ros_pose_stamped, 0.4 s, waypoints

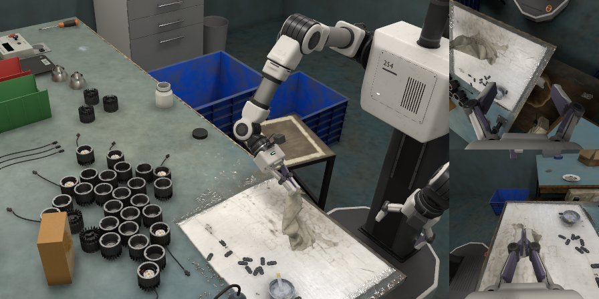R 588 21 155, -8 89 -44, 100 9 0, 2. L 538 326 209, 0 -34 -94, -34 88 -32, 96. Camera 1404 721 1060, -50 -63 -59, -80 60 4
right_pose: {position: {x: 0.5885, y: 0.0210, z: 0.1547}, orientation: {x: -0.574, y: -0.625, z: -0.357, w: 0.391}}
right_gripper: {position: 0.0019}
left_pose: {position: {x: 0.5383, y: 0.3260, z: 0.2095}, orientation: {x: 0.171, y: -0.970, z: 0.170, w: 0.029}}
left_gripper: {position: 0.0960}

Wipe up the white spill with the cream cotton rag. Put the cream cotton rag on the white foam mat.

right_pose: {position: {x: 0.5858, y: -0.0313, z: 0.1078}, orientation: {x: -0.594, y: -0.652, z: -0.316, w: 0.350}}
right_gripper: {position: 0.0014}
left_pose: {position: {x: 0.5448, y: 0.2983, z: 0.2003}, orientation: {x: 0.259, y: -0.948, z: 0.176, w: 0.052}}
left_gripper: {position: 0.0749}
